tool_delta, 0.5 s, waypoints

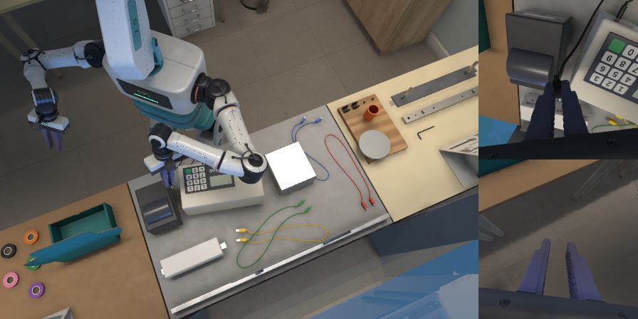R -759 1248 510, -26 90 -35, -95 -18 25, 24. L -278 1199 347, -8 95 -30, 77 25 59, 11. Base. Camera 1458, -1 94 34, 100 1 0

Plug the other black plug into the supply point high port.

R500500500 L389492605486465535490 B500500500
